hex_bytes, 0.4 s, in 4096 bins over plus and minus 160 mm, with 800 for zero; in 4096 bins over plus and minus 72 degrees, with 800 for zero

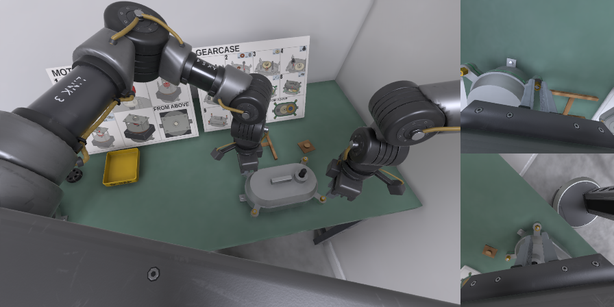R 277 536 228, 0 100 1, -41 1 -91, 20. L 44 593 326, 0 100 0, -16 0 99, 12. Base. Head 11 57. Camera 669, 0 84 54, 100 0 0

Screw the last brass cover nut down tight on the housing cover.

800800800800800800D237FF7F6802801803D27FF3800800800800800
